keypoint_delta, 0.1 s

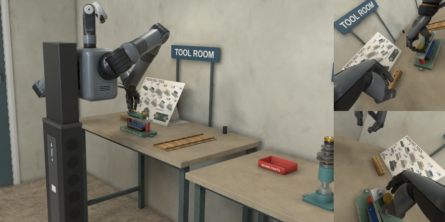R -207 456 2281, 1 100 1, 27 -1 96, 40, tips 16 18 124, 26 75 125, 6 75 125, -13 40 66. L -372 377 2446, 0 100 0, -98 0 -21, 18, tips 17 -29 124, 25 -64 125, 6 -64 125, -13 -40 67. Base. Camera 1393, 0 20 98, 100 -1 0

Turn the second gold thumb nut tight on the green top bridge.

R502501499527500496469500506t500500500i500500500m500500500r500500500 L501500500503500501494500499t500501500i500500500m500500500r500500500 B500500500
